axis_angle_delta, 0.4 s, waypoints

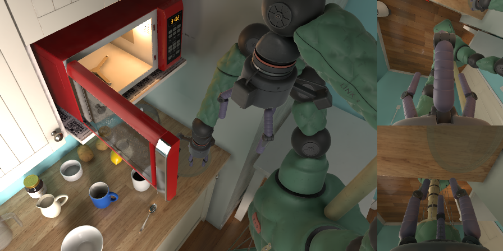R 342 -347 158, -1 -6 -100, -12 -99 6, 46. L 343 -30 769, 0 0 -100, 0 -100 0, 102. Camera 536 302 1190, -14 -63 -77, -99 14 6

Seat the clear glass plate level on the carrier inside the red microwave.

right position: -0.8 -1.6 -7.9; rotation: -0.03 -0.02 1.00 21.5
left position: 0.0 0.0 0.0
